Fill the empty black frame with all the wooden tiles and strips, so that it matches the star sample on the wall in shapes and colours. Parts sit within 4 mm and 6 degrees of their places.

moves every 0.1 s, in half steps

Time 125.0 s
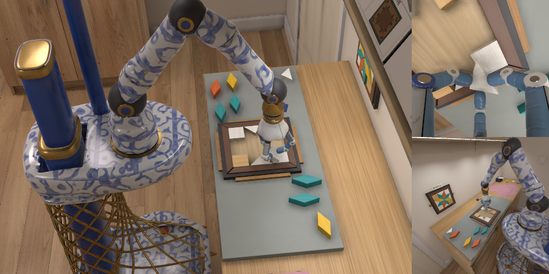C545 R532839569499600499556500417024t500479632i517509633m483509633e477716576

R538510594m505498497
R533514580m504499498
R523516559m505498498
R514512536m504499498
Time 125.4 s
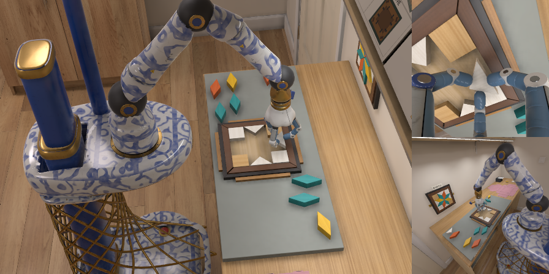C545 R538842584499600499556500417024t500479632i517509633m482509633e482720584

R507506514
hold
R500500500
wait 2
R497502501500502500500m505498497
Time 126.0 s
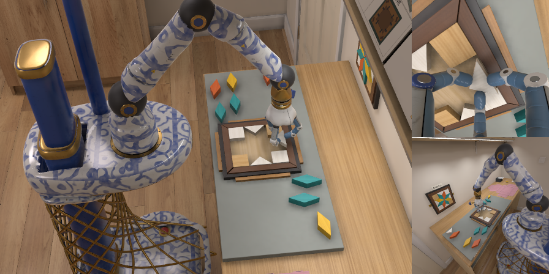C545 R539842585500600500556500417024t500479632i517509633m482509633e482721585

R496506499499504497500
R496508499
R498508499
R500508500m504499498
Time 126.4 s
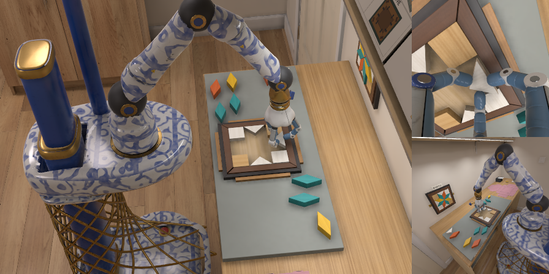C545 R538844585501600499555499416024t500479632i517509633m483509633e483721585

R502508501i496499498
R503510499
R503510499
R503510499
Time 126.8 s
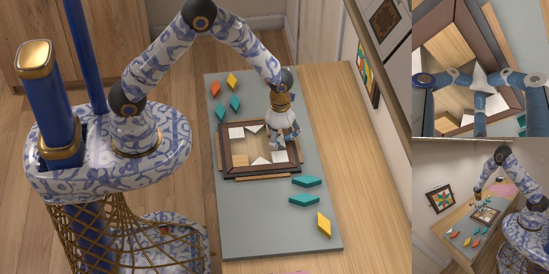C545 R539846585501600500555499416024t500479632i517509633m483509633e484722585

R503508499
R501506498
hold
hold
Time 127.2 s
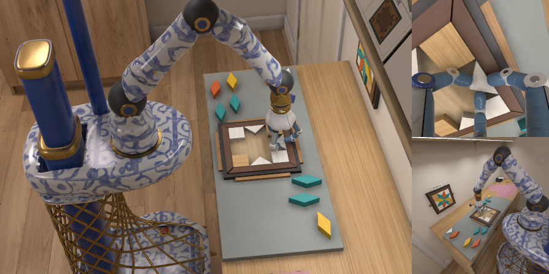C545 R539847585501600500555499416024t500479632i517509633m483509633e485723585

hold
Rt500501500i498499499m502499499
Rt500499500i499500500m501500500
Ri501501500m499501500
R499496502t500498500i502501500m498501500
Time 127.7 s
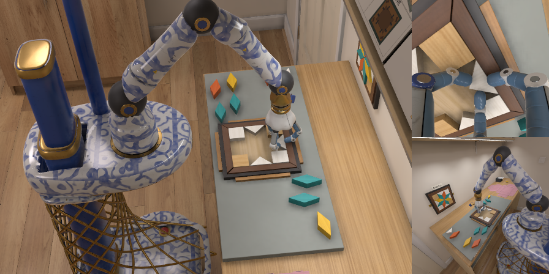C545 R539847585501600500555499416025t500478632i517509633m483510633e485723585

R499486502t500497500i503502500m497502500
R501476503t500496500i505503500m495503500
R502470511
R505470525m498502500
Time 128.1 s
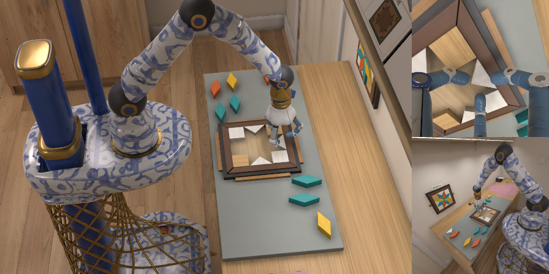C545 R539842587501600500554499416035t500474632i522512633m478512633e482721586

R507478553
R512490578
R515498599
R515500609500498500500
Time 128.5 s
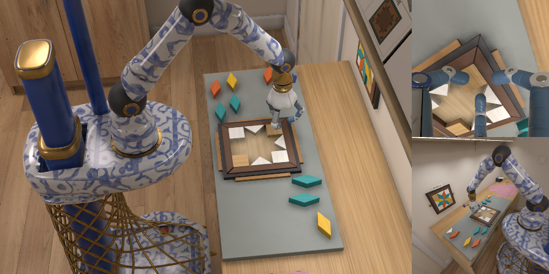C545 R542840604501600499555499416036t500474632i523513633m478513633e482722593

R516500615
R517502618502498501500
R518502616
R518500616
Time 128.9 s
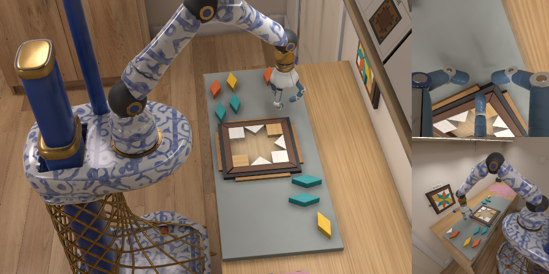C545 R546840628500600499556499417036t500474632i523513633m478513633e484728605

R517498618
R517500618500498500500
R516504615
R516508615
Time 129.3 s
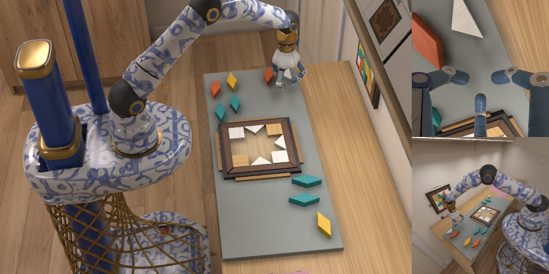C545 R549841653499600499556499417036t500474632i523513633m478513633e486739617

R516516605
R514524589503498499500
R511524563
R507520539
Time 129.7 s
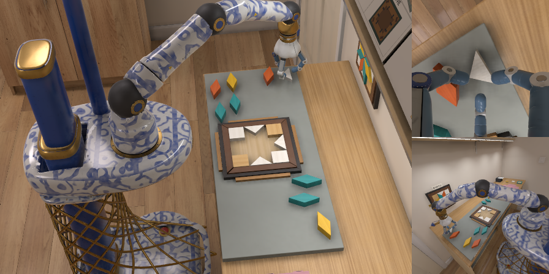C545 R552845670499600499557500418036t500474632i523513633m478513633e489754626

R503512517
hold
hold
hold
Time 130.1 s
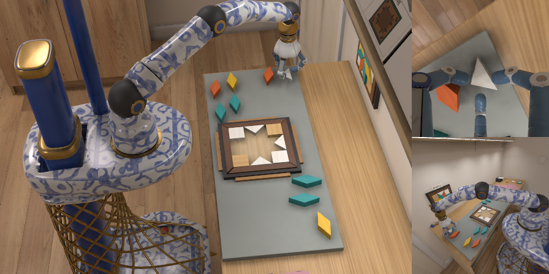C545 R552846671499600500557500418036t500474632i523513633m478513633e489757627

hold
R500504500
R500510500
R500514500498500499500
R498514499
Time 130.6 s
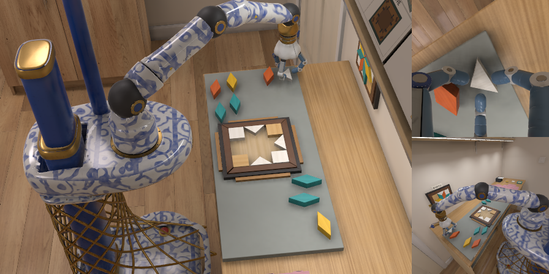C545 R552847671500600500557500418036t500474632i523513633m478513633e489758628

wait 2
R501500498
hold
R500500500
hold
Rt500506500i495498499m505497499
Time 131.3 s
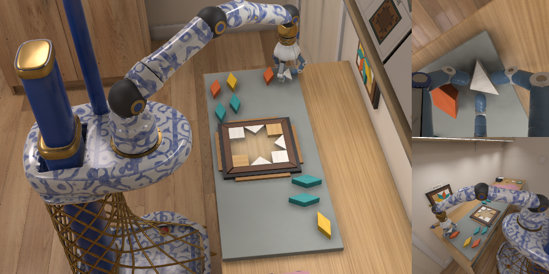C545 R552849671500600499557499418036t500474632i523513633m478513633e489758628

hold
Ri495497500m504497500
Rt500503500i496497500m504498500
Rt500502500i496497500m504498500
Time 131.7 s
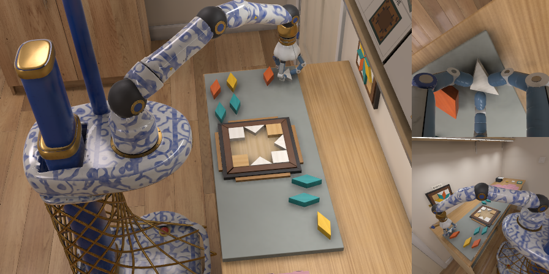C545 R552849671500600499557499418025t500480633i518510633m482510633e489758628

Rt500498500i499500500m501500500
Rt500500498i496498497m503498497
Rt500502498i495497497m505497497
R500496500i495498497
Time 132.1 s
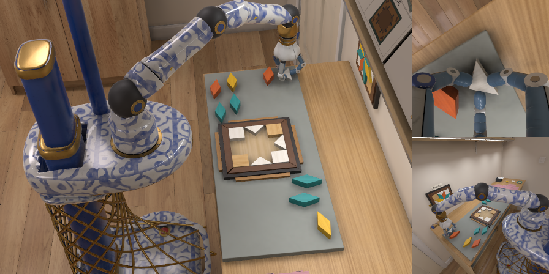C545 R552849671500600499557499418024t500479632i517510633m482509633e489758628

R500484500m505498497
R498470496500496500500
R492460487500488500500
R486454471500472500500
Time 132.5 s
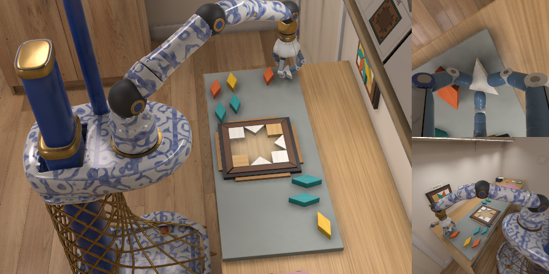C545 R551844670500600499560499420024t500479632i517510633m483509633e488754627

R475458452500452500500
R466470436500436500500
R458484423499422502500
R454494415499416502500e490430433
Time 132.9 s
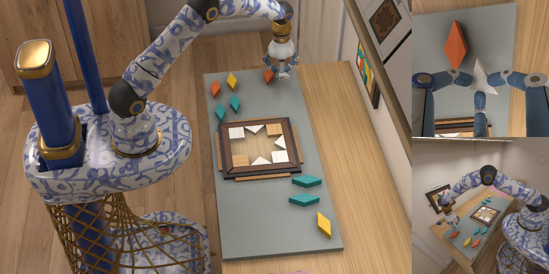C545 R545838658501600499588499453024t500479632i517510633m483509633e484737618

R454498415499414502500
R454498415499414502500
R454498415499414502500
R454498415499414502500
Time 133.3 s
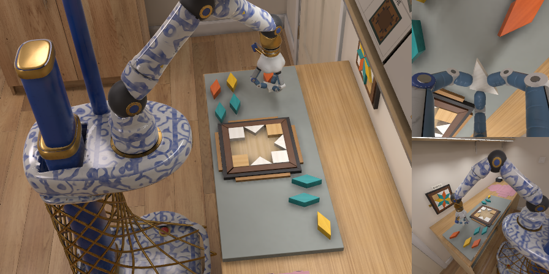C545 R536838642501600500600499506024t500479632i517510633m483509632e481725603

R454500415499414502500
R454500415499414502500
R455500416498416503500
R455498416498416503500
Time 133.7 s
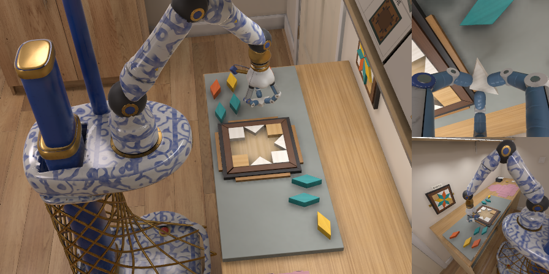C545 R525838622501600500572499569024t500479632i517510633m483509632e477717590

R455498416499414502500
R455500414499414502500
R454500415499416502500
R455502416499414502500
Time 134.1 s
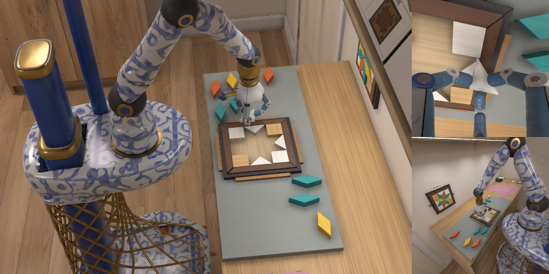C545 R517838607501600500526500597024t500479632i517510633m483509632e471712577

R455502416499414502500
R457508420499420502500
R461516430500428500500
R469520445500442500500
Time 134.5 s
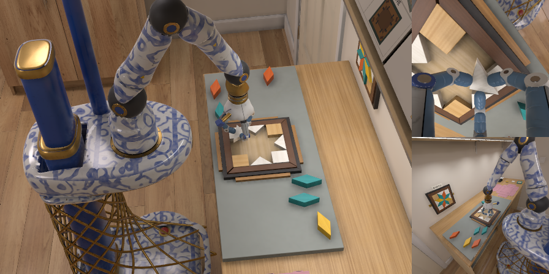C545 R506839588501600500461500592024t500479632i517510633m483509632e465709566

R479518464499462502500
R489512480499480502500
Ri496497497m505499497
hold
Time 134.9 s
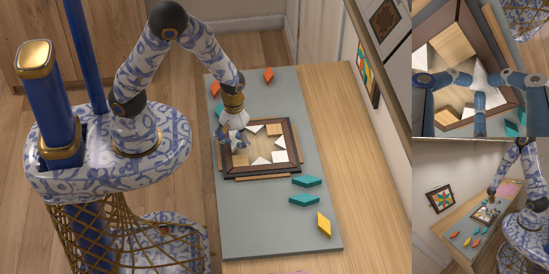C545 R503842583500600500445500583024t500479632i517510633m483509632e466710563

R500500500
R500500500
R502502501
R503504502499502502500
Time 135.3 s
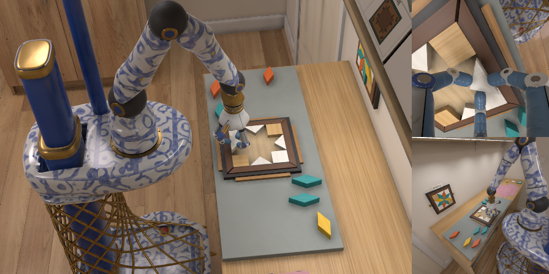C545 R503842583500600500445500583024t500479632i518510633m483510632e466710563

R504508501
R503510499i495497497m504499498
R500510500
R500508500
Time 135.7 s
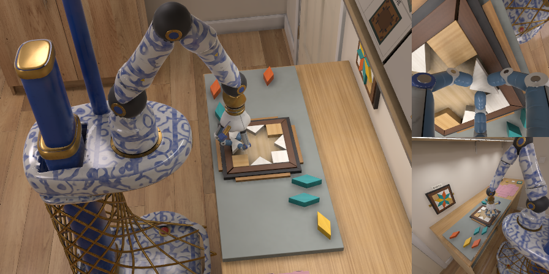C545 R504844583499600500446500584024t500479632i518510633m483510632e468711563

R498508499
R498508499t500502499i496498498m502500500
R497508501
R497506501
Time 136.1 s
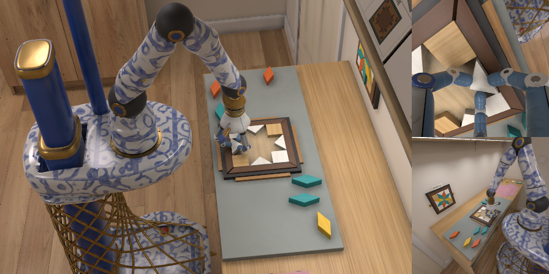C545 R504846583499600500446500584024t500479632i518510633m483510633e470712564

R497506501t500501499m503500499
R497508501
hold
R500502500
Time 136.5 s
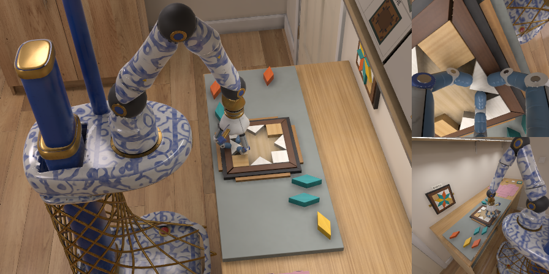C545 R503848583499600500446500584024t500479632i518510633m483510633e471713564

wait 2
Ri498499499m501500499
Rt500501500i499500500m501500500
Rt500499500i501501500m499501500
R500496500t500498500i502501500m498501500
R500486500t500497500i503502500m497501500
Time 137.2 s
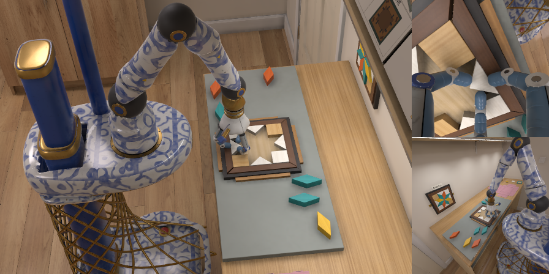C545 R503847583499600500446500584027t500477632i519510633m482511633e471713564

R499476502t500494500i506503500m494503500
R498470511500496500500t500491501i508505500m491505500
R495468525500490500500
R488478553500482500500t500496500
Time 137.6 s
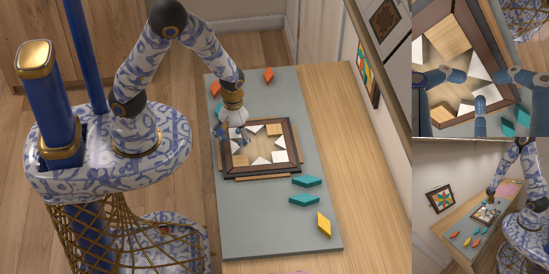C545 R503841587500600499442500581045t500469633i526515633m474515633e466710565

R483490575500474500500
R480498597502468501500
R475500611502462501500
R475500616502460501500
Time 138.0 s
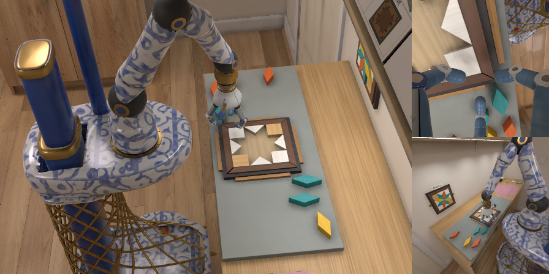C545 R498840608500600499424500564047t500468632i527515633m473516633e468710572

R473500617502460501500
R475500616502460501500
R473500617501460498500
R475502616501460498500
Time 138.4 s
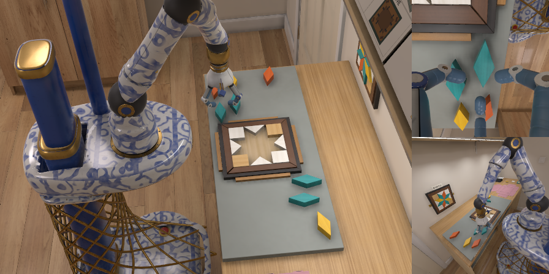C545 R493840632500600499408501540047t500468632i527516633m473516633e473714584

R473504615503460499500
R475510604502464501500
R481516589503470499500
R487516566503478499500
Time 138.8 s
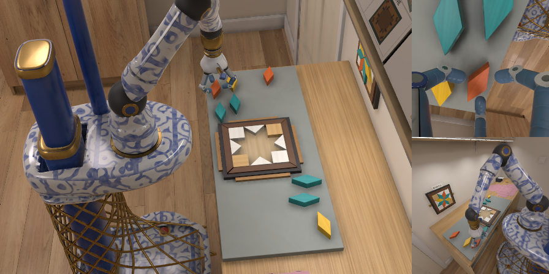C545 R488843653500600499401500516047t500468632i527516633m472516633e479721597

R491512538503488499500
R496506517501494498500
hold
hold
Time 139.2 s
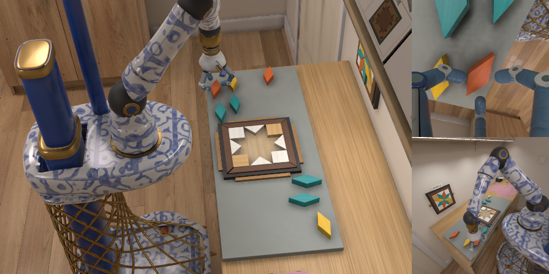C545 R488844657500600499401501512047t500468632i527516633m472516633e481723601

hold
hold
R500506500
R502512501
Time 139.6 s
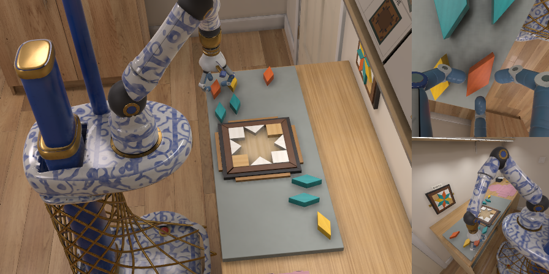C545 R488845657501600500401501512047t500468632i527516633m472516633e481724601

R502514501
R501512498
R501508498
R500504500
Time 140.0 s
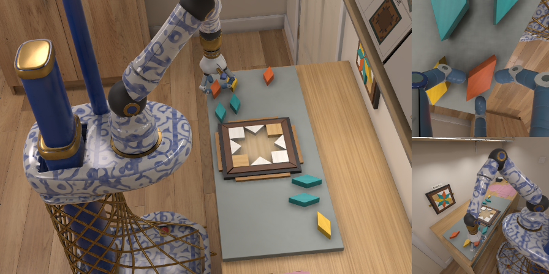C545 R488847657501600499401501512047t500468632i527516633m472516633e482725602

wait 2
Rt500502500i497499500m502499500
Rt500504500i496498500m504498500
Ri496497500m505497500
Ri496497500m505497500
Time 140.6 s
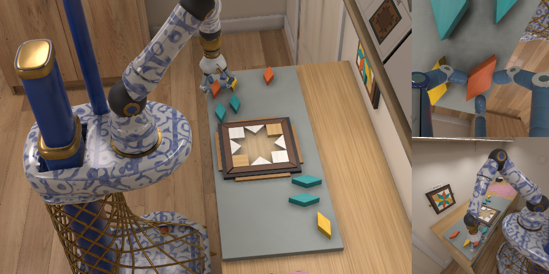C545 R488847657501600499401501512042t500471632i524514633m475515633e482725602

Rt500506500i496497500m505497500
Ri495498500m505497500
Rt500501500i498499499m502499499
Rt500502498i495497497m505496496
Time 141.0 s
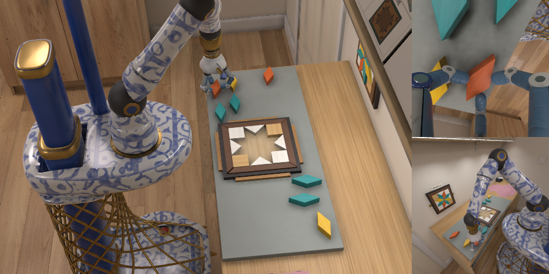C545 R488847657501600500401501512036t500473633i522513634m478513634e482725602

R500500500t500503498i495496496
R500490500t500504498i496496497
R501480498500502500500
R503466488500508500500i498497498m503497498
